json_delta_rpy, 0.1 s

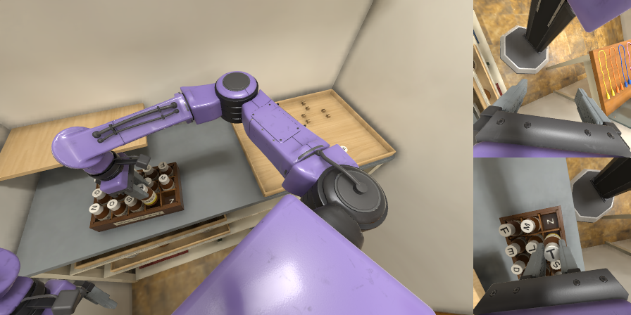R 461 -16 142, -9 -15 -98, -88 48 1, 28. L 239 200 165, -50 1 -86, -54 77 32, 94. Base. Head -44 55. Camera 102 -50 642, 41 -40 -82, -69 -72 0

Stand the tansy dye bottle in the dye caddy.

{"right": {"position": {"x": 0.4, "y": 0.5, "z": -7.5}, "grip": 0.02}}
